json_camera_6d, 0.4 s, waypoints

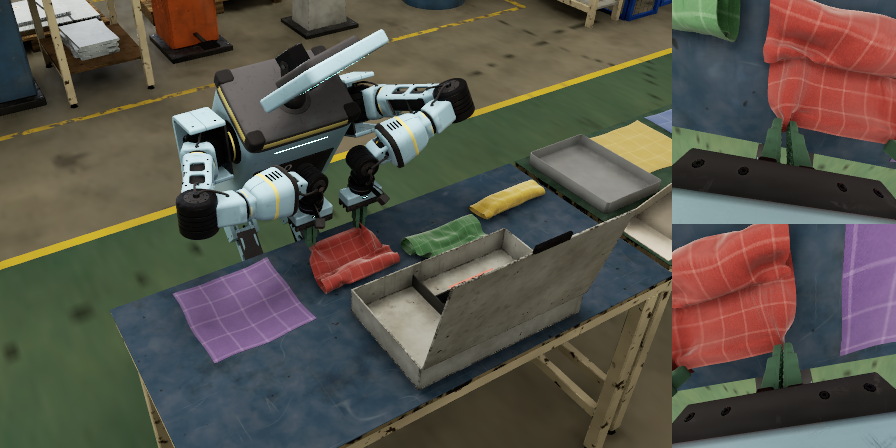R -70 47 1923, -2 76 65, -85 33 -41, 2. L 65 -6 1991, -2 76 65, -86 32 -40, 9. Base. Camera 1272, -1 -80 -61
{"right": {"position": [-0.070, 0.047, 1.923], "rotation": [0.523, 0.567, -0.636, -0.852, 0.327, -0.409], "gripper": 0.002}, "left": {"position": [0.065, -0.006, 1.991], "rotation": [0.510, 0.569, -0.645, -0.860, 0.319, -0.398], "gripper": 0.009}, "base": [0.000, 0.000, 0.000]}

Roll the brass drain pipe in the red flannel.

{"right": {"position": [-0.054, 0.035, 1.881], "rotation": [0.521, 0.613, -0.594, -0.851, 0.324, -0.412], "gripper": 0.000}, "left": {"position": [0.080, -0.018, 1.949], "rotation": [0.507, 0.618, -0.601, -0.860, 0.324, -0.393], "gripper": 0.007}, "base": [0.000, 0.000, 0.000]}
